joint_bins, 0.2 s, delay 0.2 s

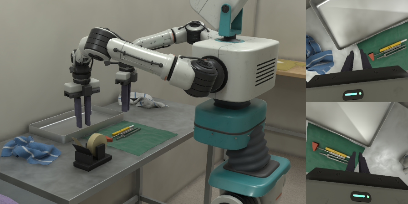R joints 103 10 -115 65 -68 75 34, 555 -62 895, 0 0 -100, 28 -96 0, 13. L joints 110 27 -126 75 -63 68 22, 560 195 893, 1 -5 -100, -26 -96 4, 26. Torso joints 335. Base. Camera -536 1354 1446, 53 -80 -28, -82 -57 3

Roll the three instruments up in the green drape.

126 127 126 123 130 127 141 25 122 120 134 121 123 134 150 51 128 128 128 128
